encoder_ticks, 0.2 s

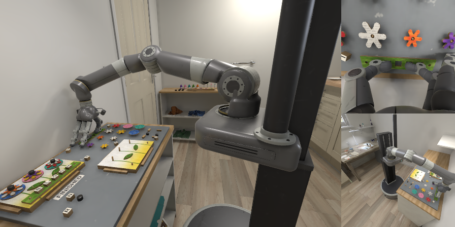R joints 5 71 45 53 -69 83 -103, 774 167 23, 0 0 -100, -35 94 0, 31, tips 0 -27 158, 30 120 161, 0 27 160, -30 115 165. Torso joints 726. Base. Camera -38 593 401, 52 -79 -32, -84 -54 -5
2108,2858,2555,2652,1264,2988,881,31,0,-27,158,30,120,161,0,27,160,-30,115,165,726,0,0,2048

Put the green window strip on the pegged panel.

2109,2842,2555,2659,1268,3000,876,16,0,-21,155,30,124,158,0,15,155,-30,120,161,726,0,0,2048
